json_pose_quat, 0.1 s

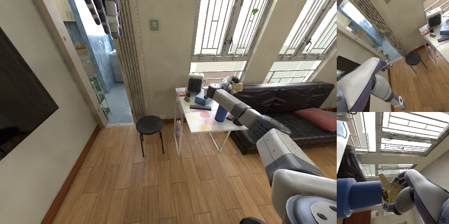R 671 -665 1028, -20 -91 -36, 79 -36 49, 50, tips 15 11 125, 21 77 126, 4 77 125, -13 71 121, -28 72 109. L 485 -6 1349, 0 0 -100, -100 0 0, 96, tips 15 12 123, 21 -106 124, 4 -106 125, -13 -107 122, -28 -104 102. Camera 133 -26 1357, 76 -24 -61, -30 -95 0
{"right": {"position": [0.671, -0.665, 1.028], "rotation": [0.462, 0.758, 0.323, -0.328], "gripper": 0.050, "thumb": [0.015, 0.011, 0.125], "index": [0.021, 0.077, 0.126], "middle": [0.004, 0.077, 0.125], "ring": [-0.013, 0.071, 0.121], "little": [-0.028, 0.072, 0.109]}, "left": {"position": [0.485, -0.006, 1.349], "rotation": [0.000, 0.707, -0.707, 0.000], "gripper": 0.096, "thumb": [0.015, 0.012, 0.123], "index": [0.021, -0.106, 0.124], "middle": [0.004, -0.106, 0.125], "ring": [-0.013, -0.107, 0.122], "little": [-0.028, -0.104, 0.102]}}

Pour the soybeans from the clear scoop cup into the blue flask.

{"right": {"position": [0.672, -0.665, 1.028], "rotation": [0.463, 0.756, 0.324, -0.331], "gripper": 0.036, "thumb": [0.015, 0.025, 0.124], "index": [0.021, 0.069, 0.125], "middle": [0.004, 0.072, 0.124], "ring": [-0.012, 0.071, 0.122], "little": [-0.027, 0.073, 0.109]}}
